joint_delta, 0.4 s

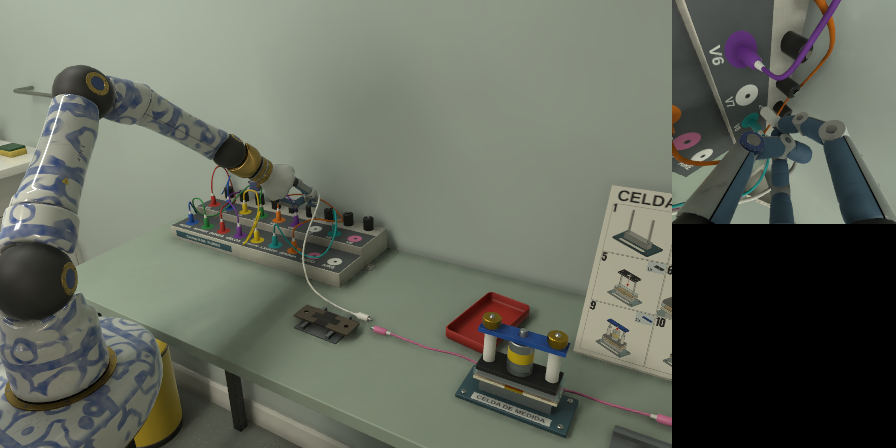R joints -36 46 -38 93 -37 12 80, 726 -8 127, 66 -38 -65, 56 -33 76, 9, tips 0 22 118, 7 -3 140, -7 -2 140. Torso joints 537. Base. Camera -262 -752 626, 75 52 -41, 55 -83 -5

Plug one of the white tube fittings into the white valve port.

R463552447515506451543502t500500500i484499490m516499490 B500500500
